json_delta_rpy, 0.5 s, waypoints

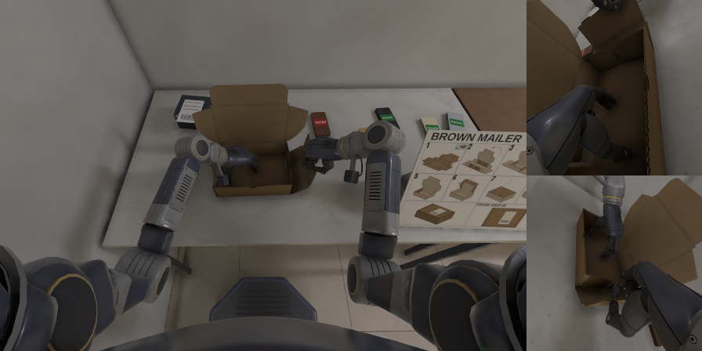R 471 -144 96, 4 7 -100, 47 88 9, 0, tips 15 32 107, 20 48 106, 6 45 63, -10 43 56, -22 42 51. L 499 69 16, 1 -1 -100, -52 85 -1, 80, tips 14 2 124, 24 -94 126, 6 -92 125, -10 -41 64, -21 -39 58. Base. Head 0 59. Camera 98 -2 682, 51 0 -86, 0 -100 0

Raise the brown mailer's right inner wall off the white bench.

{"right": {"position": {"x": 1.1, "y": -0.9, "z": -0.9}, "rotation": {"roll": 0.3, "pitch": -0.1, "yaw": -0.4}, "thumb": {"thumb_x": 1.0, "thumb_y": 0.9, "thumb_z": -1.0}, "index": {"index_x": 1.0, "index_y": -4.1, "index_z": -3.2}, "middle": {"middle_x": -0.1, "middle_y": -0.1, "middle_z": 0.0}, "ring": {"ring_x": -0.1, "ring_y": 0.3, "ring_z": -0.3}, "little": {"little_x": 0.4, "little_y": 0.0, "little_z": 0.0}}, "left": {"position": {"x": -3.0, "y": 0.7, "z": -11.5}, "rotation": {"roll": -0.4, "pitch": 0.5, "yaw": -0.1}, "grip": 0.82, "thumb": {"thumb_x": 1.2, "thumb_y": -2.2, "thumb_z": 1.4}, "index": {"index_x": 0.0, "index_y": -0.1, "index_z": 0.0}, "middle": {"middle_x": 0.3, "middle_y": -2.0, "middle_z": 0.8}, "ring": {"ring_x": -0.1, "ring_y": -0.1, "ring_z": -0.8}, "little": {"little_x": 0.8, "little_y": 0.1, "little_z": -0.6}}, "head": {"pan": 0.1, "tilt": 0.0}}
